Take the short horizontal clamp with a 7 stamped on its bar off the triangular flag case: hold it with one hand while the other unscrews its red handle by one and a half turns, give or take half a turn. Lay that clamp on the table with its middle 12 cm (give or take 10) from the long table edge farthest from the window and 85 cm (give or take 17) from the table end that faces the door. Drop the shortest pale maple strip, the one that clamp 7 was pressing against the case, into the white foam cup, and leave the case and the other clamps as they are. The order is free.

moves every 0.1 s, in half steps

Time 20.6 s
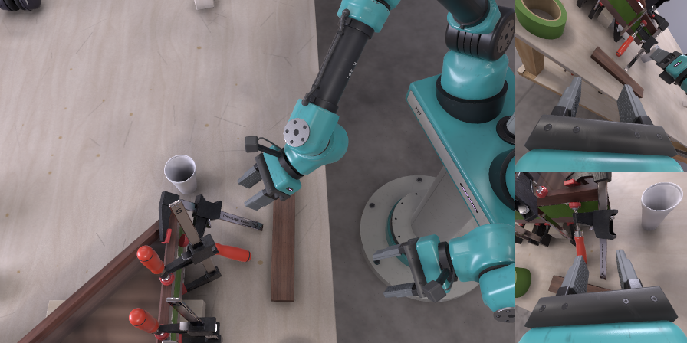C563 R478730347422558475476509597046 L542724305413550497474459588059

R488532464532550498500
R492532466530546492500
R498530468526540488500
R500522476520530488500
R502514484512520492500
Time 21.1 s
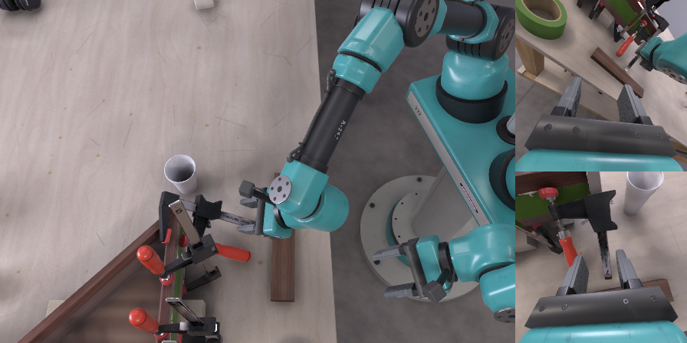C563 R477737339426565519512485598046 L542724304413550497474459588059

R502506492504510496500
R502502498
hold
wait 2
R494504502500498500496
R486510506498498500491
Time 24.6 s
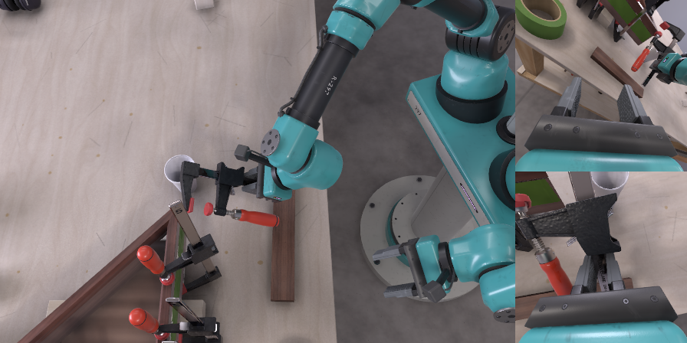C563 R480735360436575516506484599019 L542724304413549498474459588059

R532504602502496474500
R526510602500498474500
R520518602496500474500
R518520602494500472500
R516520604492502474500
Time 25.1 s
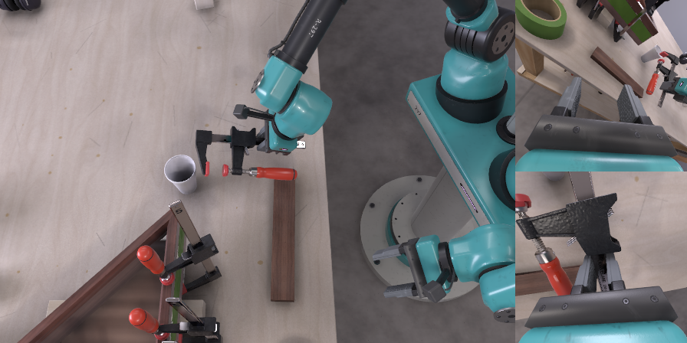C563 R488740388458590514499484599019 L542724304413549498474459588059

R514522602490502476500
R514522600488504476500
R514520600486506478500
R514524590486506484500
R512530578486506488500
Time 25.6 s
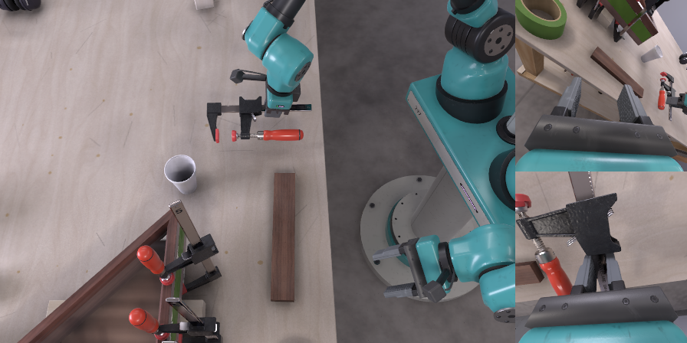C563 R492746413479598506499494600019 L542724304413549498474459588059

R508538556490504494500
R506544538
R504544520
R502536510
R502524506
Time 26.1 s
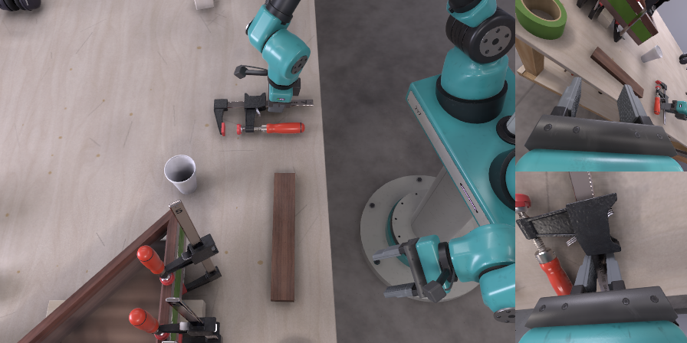C563 R495759425485599501501499600019 L542724304413550498474459588059

R500512502498500502515
R500506502
R500504500502500500500
hold
hold
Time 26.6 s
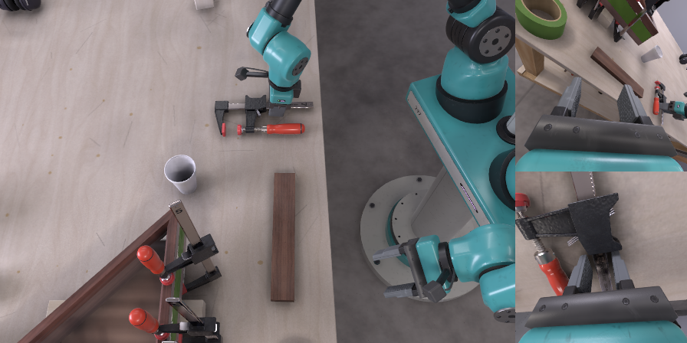C563 R495760425484599500501500600033 L542724304413550497474459588059

hold
R500492502500500500506
R500480502500500500514
R500464496502496506500
R498454486502490512511
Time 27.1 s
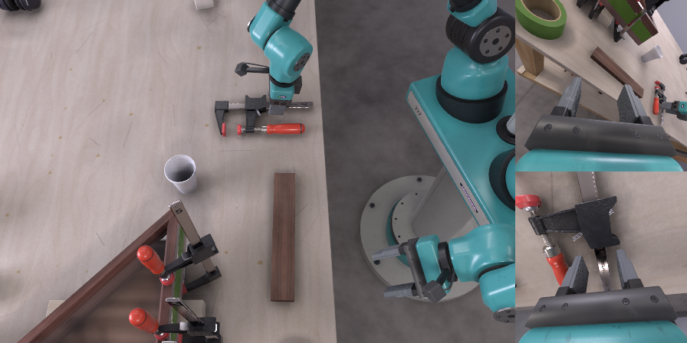C563 R495756425483598500500500600047 L542724304413550498474459588059

R496454466500480526500
R494464446498468540513
R494470428494458544500
R496476422490454542500
R498476412484448540505
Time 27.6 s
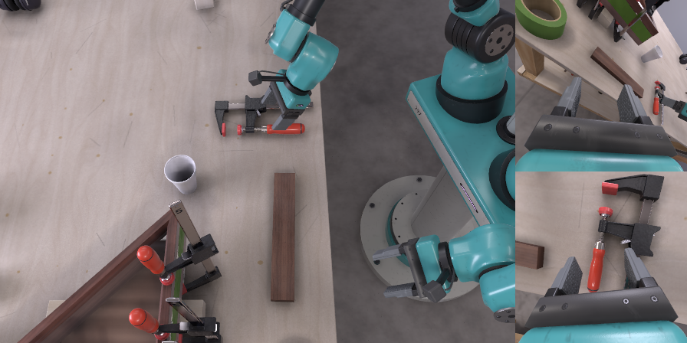C563 R493746407450585482464499593073 L542724304413550497474459588059

R504478400480438534500
R508484388480432526500
R510494386480430520500
R510504390480432516500
R510510388480430514500
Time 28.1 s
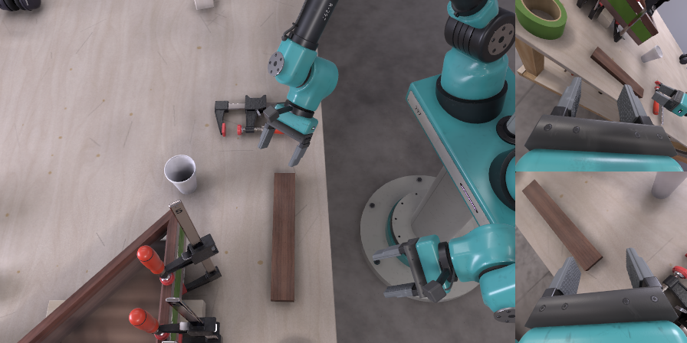C563 R495744376461566436415501553074 L542724304413550497474459588059

R512512402486436510500
R512514422494444504500
R510512438500450502500
R508512456502462500500
R506508472504474500500
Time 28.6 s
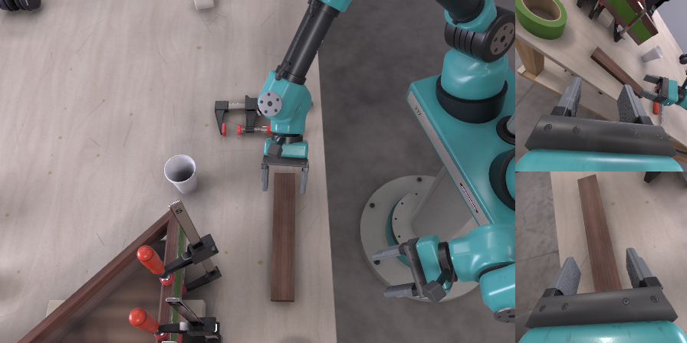C563 R498747358494563423400500508074 L542724304413550497474459588059

R502504488504486500500
R500500496
hold
hold
R500506494500500500496
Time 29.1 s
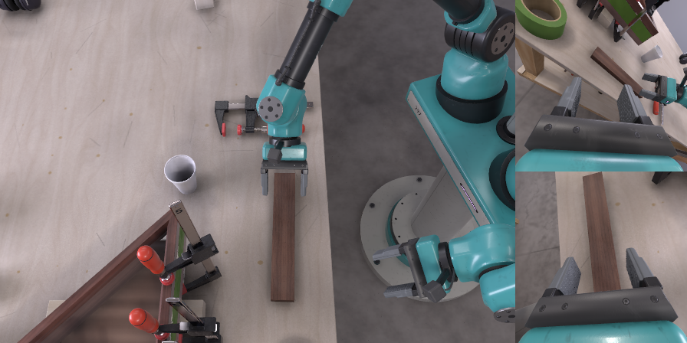C563 R498748357497565424400500504074 L542724304413550497474459588059

R500514484500500500490
R498524474
R498530468
R498530470
R498524474
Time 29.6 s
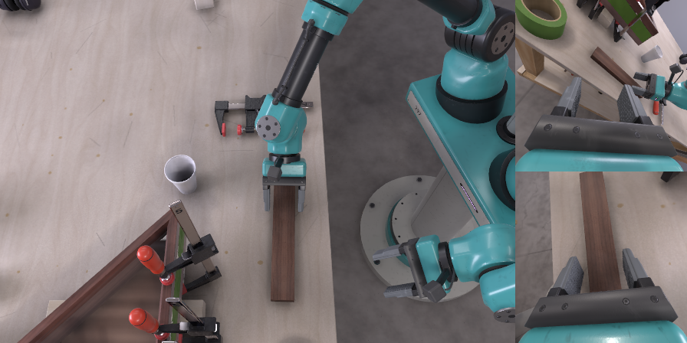C563 R498755350497565424400500504064 L542724304413550497474459588059

R500518482
R500510488500502502497
R500504494500502502497
R500502498500500500500
hold
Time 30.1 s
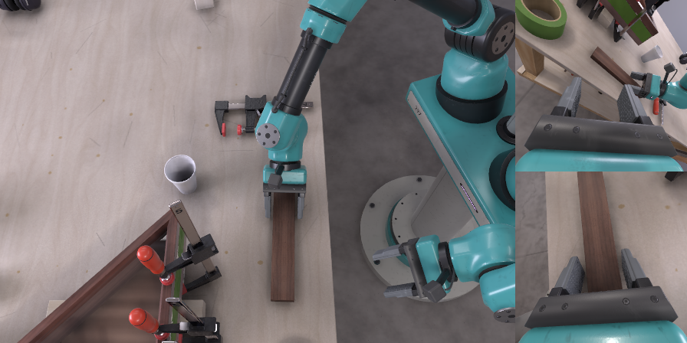C563 R498757347496565424400500505061 L542724304413550498474459588059

R500500500500500500460
R500500500500500500460
R500500500500500500460
R500500500500500500490
R500500500500500500490
R500500500500500500490
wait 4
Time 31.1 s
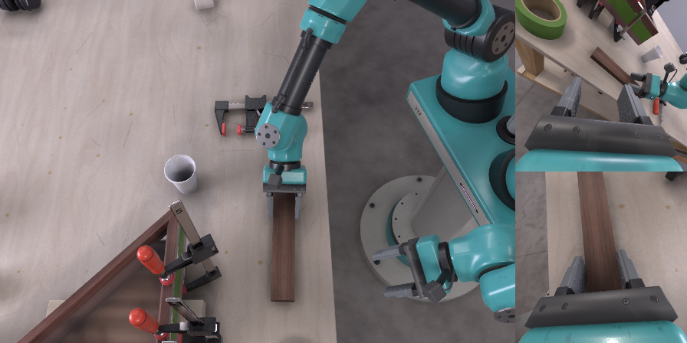C563 R498757347496565424400500505050 L542724304413550498474459588059

R500492500
R500482500500502500500
R504470502500510498500
R510466506502520496500
R520470510506536496500
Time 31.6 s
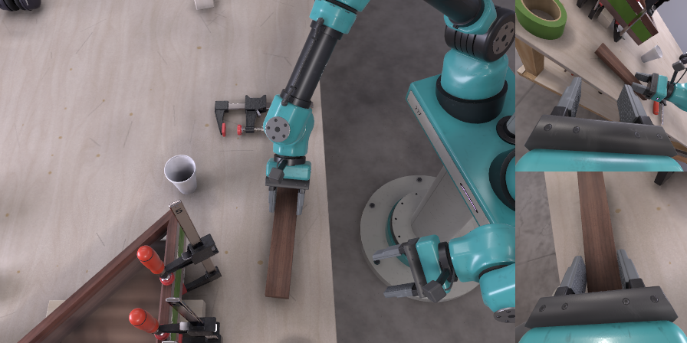C563 R499751348491566425401501513050 L542724304413550498474459588059

R528480514508550494500
R528486514506556496500
R526492514506558498500
R520498512502552500500
R512502508498546502500
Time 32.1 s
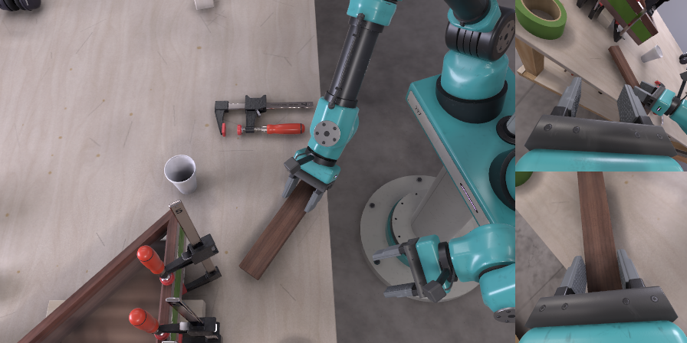C563 R506748352456570444422502563050 L542724304413550498474459588059

R506502502496546506500
R502506500496548508500
R496508496496548508500
R484510488496540508500
R470512478498528506500
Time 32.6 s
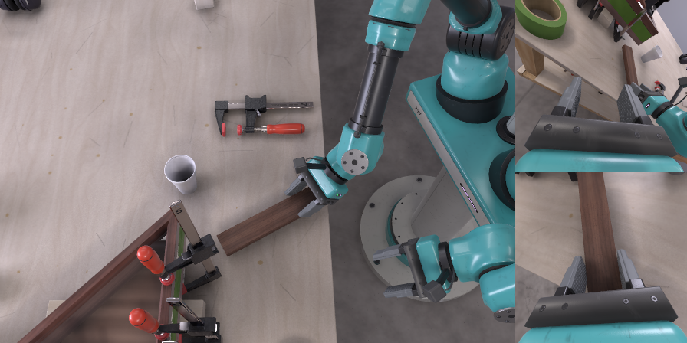C563 R504751351432565466455500589050 L542724304413550497474459588059

R458514470500518502500
R454512468500510500500
R466508476498506500500
R480504486
R490502494500502502500
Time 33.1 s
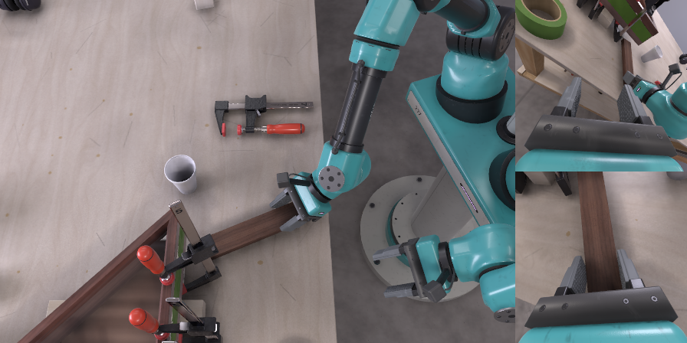C563 R495753345429565471463500593050 L542724304413550497474459588059

hold
hold
R498498498
R488498494
R476498488
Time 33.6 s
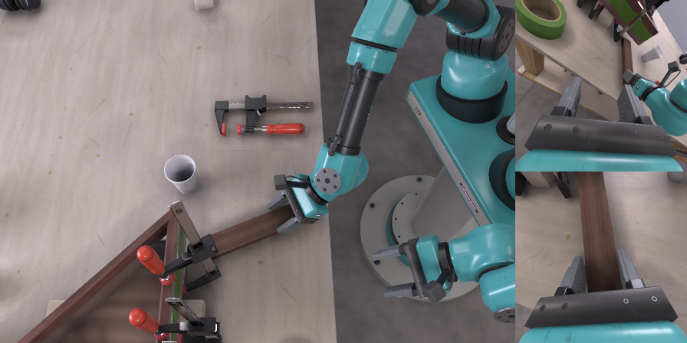C563 R493753344429565472463500593050 L542724304413550498474459588059

R462498482
R450498478
R446500476
R444498474
R444498478
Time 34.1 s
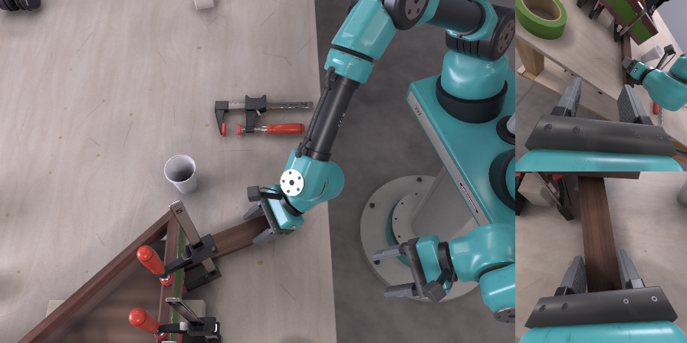C563 R480753338429565472463500593050 L542724304413550497474459588059

R448498480
R458496484500498500500
R470496488500498498500
R482494492502500494500
R490492494504500488500
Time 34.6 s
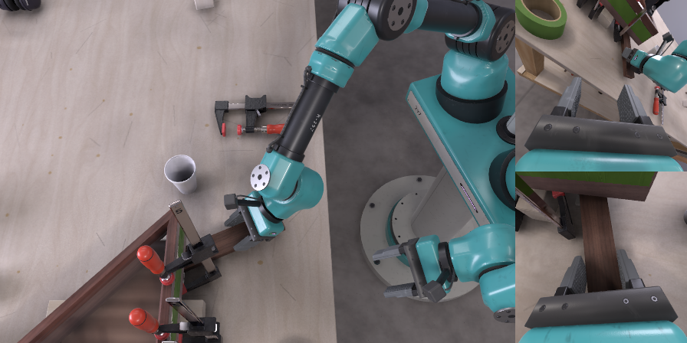C563 R470753334432568473463500593050 L542724304413550497474459588059

R496490498504500488500
R500492500504500492500
R506496504502500496500
R514496510500500496500
R522494516502500494500
